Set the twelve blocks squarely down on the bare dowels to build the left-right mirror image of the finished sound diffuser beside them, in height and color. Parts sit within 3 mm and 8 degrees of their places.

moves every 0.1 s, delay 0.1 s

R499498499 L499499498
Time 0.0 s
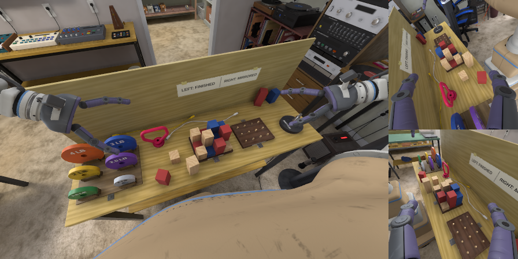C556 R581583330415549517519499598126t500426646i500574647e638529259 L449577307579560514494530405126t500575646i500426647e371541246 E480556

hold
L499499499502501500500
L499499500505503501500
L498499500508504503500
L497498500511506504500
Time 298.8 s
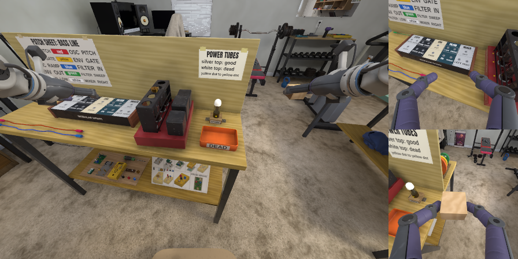C542 R580548348497554584600500503037t500473646i500527646e623504260 L413551346486559579598500518060t500539646i500463647e377500262 E500541

B488464492
B490469493
B491472494
B493478495
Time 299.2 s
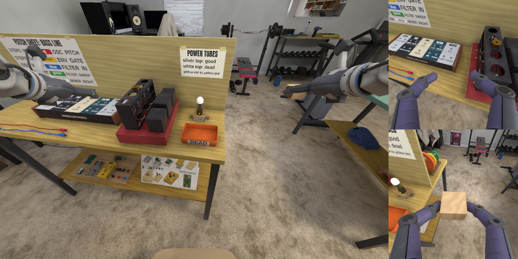C542 R580548348497554584600500503037t500473646i500527646e624504260 L413551346486559579598500518060t500539646i500463647e378501262 E500541

B494481496
B495486497
B497491498
B499496499
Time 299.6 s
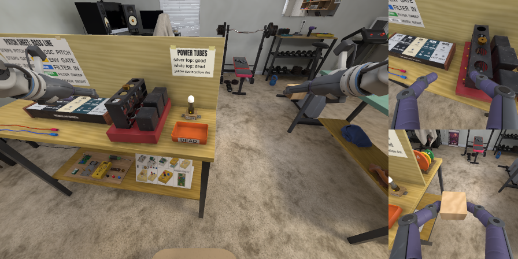C542 R580548348497554584600500503037t500473646i500527646e625504259 L413551346486559579598500518060t500539646i500463647e378501262 E500541

hold
hold
hold
hold
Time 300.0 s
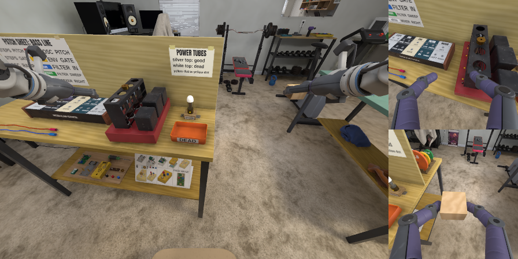C542 R580548348497554584600500503037t500473646i500527646e626504259 L413551346486559579598500517060t500539646i500463647e380501262 E500541

hold
B500498501
B501494504
B502490507
B502486510
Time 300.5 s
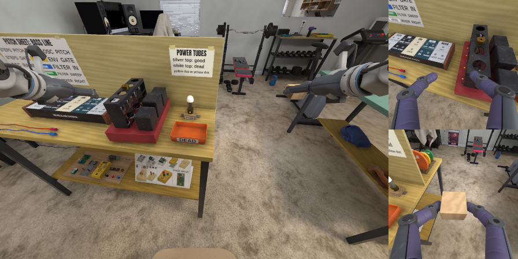C542 R580548348497554584600500503037t500473646i500527646e627504259 L413551346486559579598500517060t500539646i500463647e380500262 E500541

B503483512
B504479514
B505475517
B505472520
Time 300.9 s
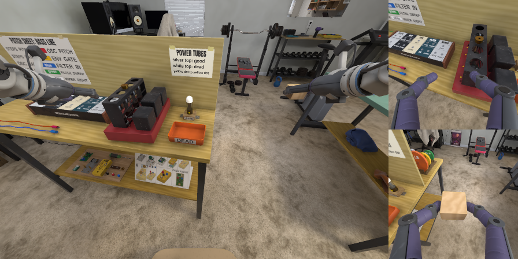C542 R580548348497554584600500503037t500473646i500527646e627504260 L413551346486559579598500517060t500539646i500463647e381501261 E500541

B506468522
B506464524
B507461527
B508459529
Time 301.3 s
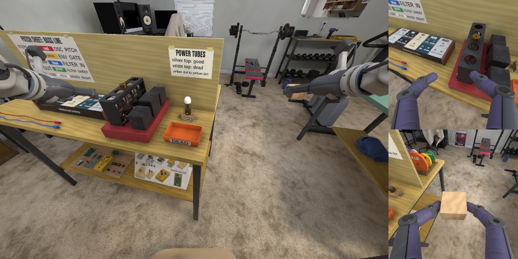C542 R580548348497554584600500503037t500473646i500527646e626504259 L413551346486559579598500517060t500539646i500463647e380501262 E500541

B509455531
B509452533
B509450535
B510447538
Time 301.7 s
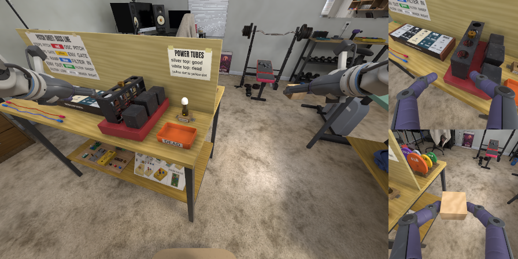C542 R580548348497554584600500503037t500473646i500527646e626504259 L413551346486559579598500517060t500539646i500463647e380501262 E500541

B511444539
B512442540
B513439542
B513437543
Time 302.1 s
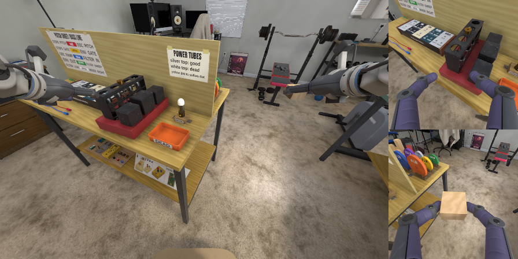C541 R580548348497554584600500503037t500473646i500527646e626504259 L413551346486559579598500517060t500539646i500463647e380501262 E500541

B513436544
B513435546
B514432548
B514431548
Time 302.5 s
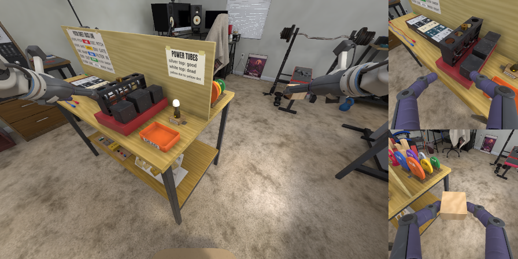C542 R580548348497554584600500503037t500473646i500527646e629504262 L413551346486559579598500517060t500539646i500463647e383501260 E500541

B515429549
B515428550
B515427551
B515426552
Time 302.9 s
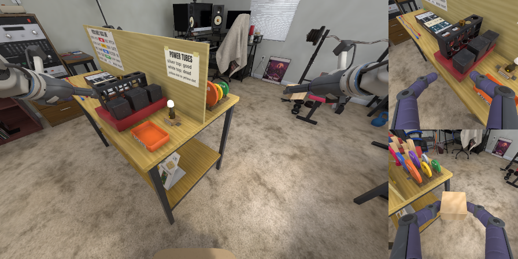C541 R580548348497554584600500503037t500473646i500527646e629504262 L413551346486559579598500517060t500539646i500463647e383501260 E500541

B515427551
B516426551
B516426551
B516425552
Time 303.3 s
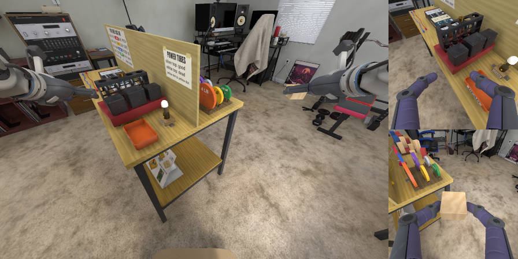C541 R580548348497554584600500503037t500473646i500527646e626504259 L413551346486559579598500517060t500539646i500463647e379501262 E500541

B515426552
B515429550
B515427551
B515428550
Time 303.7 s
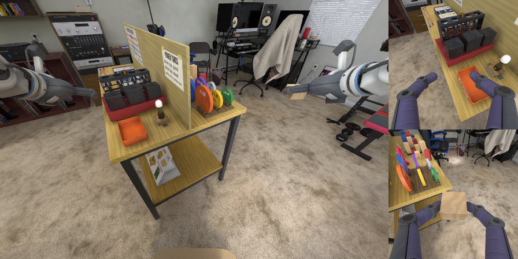C541 R580548348497554584600500503037t500473646i500527646e626504259 L413551346486559579598500517060t500539646i500463647e379501262 E500541

B514431548
B514432548
B514434546
B514433546
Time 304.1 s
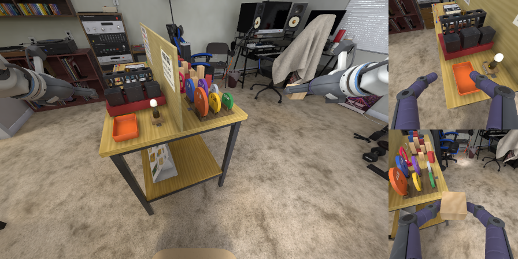C542 R580548348497554584600500503037t500473646i500527646e625504259 L413551346486559579598500517060t500539646i500463647e379501262 E500541

B513436544
B512440542
B512440542
B511444539
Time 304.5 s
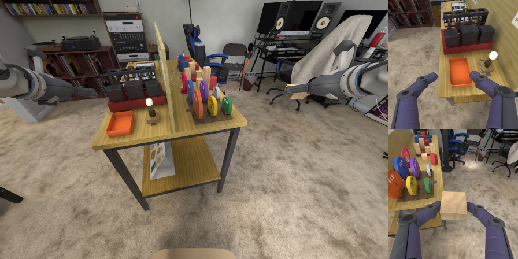C542 R580548348497554584600500503037t500473646i500527646e626504259 L413551346486559579598500517060t500539646i500463647e379501262 E500541

B511446538
B510449535
B509451534
B509454532
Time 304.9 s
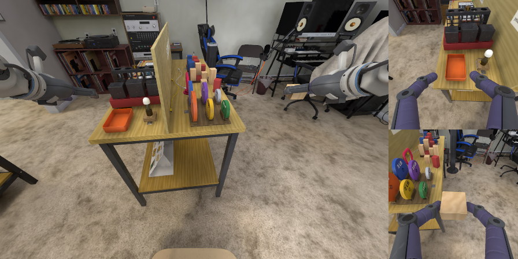C542 R580548348497554584600500503037t500473646i500527646e626504259 L413551346486559579598500517060t500539646i500463647e379501262 E500541

B508457530
B507461527
B507464525
B506468522
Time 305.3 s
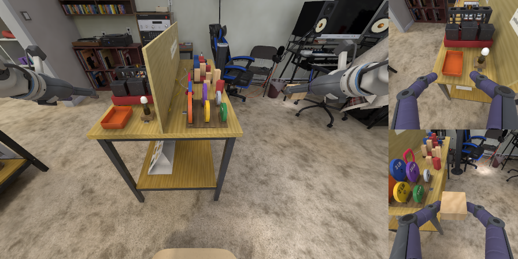C542 R580548348497554584600500503037t500473646i500527646e626504259 L413551346486559579598500517060t500539646i500463647e379500262 E500541

B505470520
B505474518
B504478516
B503482513
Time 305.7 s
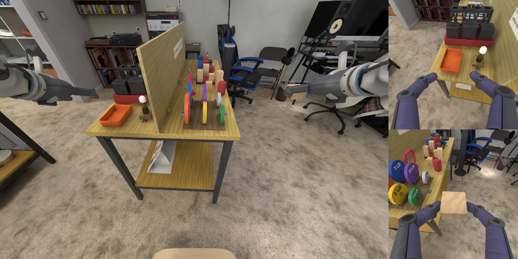C542 R580548348497554584600500503037t500473646i500527646e626504259 L413551346486559579598500517060t500539646i500463647e379500262 E500541

B503485510
B502489507
B501493505
hold
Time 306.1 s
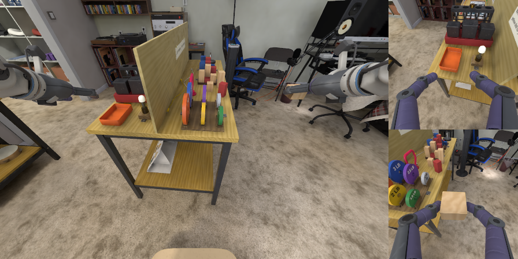C542 R580548348497554584600500503037t500473646i500527646e626504259 L413551346486559579598500517060t500539646i500463647e380500261 E500541

B500498501
B501496503
B502492506
B502488508
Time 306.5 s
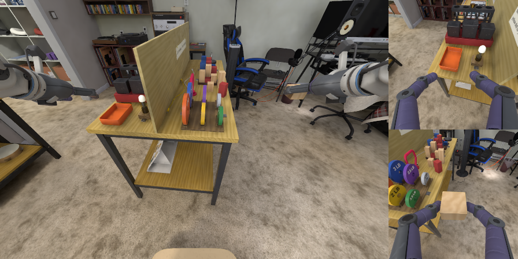C542 R580548348497554584600500503037t500473646i500527646e626504259 L413551346486559579598500517060t500539646i500463647e380500262 E500541

B502484510
B503480512
B504477515
B504473517
